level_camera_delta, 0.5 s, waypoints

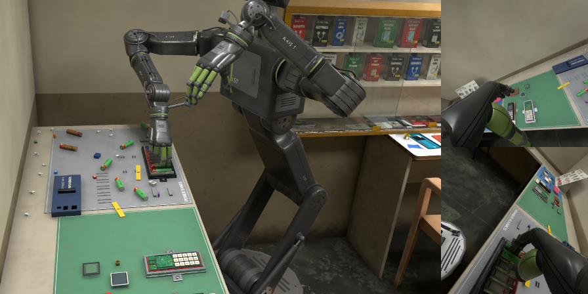R -134 791 1557, -4 99 12, 23 13 -96, 22, tips 15 29 124, 24 65 126, 7 66 126, -10 42 56, -22 41 51. L 5 429 1215, 0 100 0, 83 0 56, 96, tips 15 12 123, 21 -106 124, 4 -106 125, -13 -107 122, -28 -104 102. Base. Camera 840, 3 43 90, 100 -7 0

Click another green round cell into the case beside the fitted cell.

R488505506521499505500t500500500i499500499m500499499r500498507l501498506 L501500499500500500500 B500500500
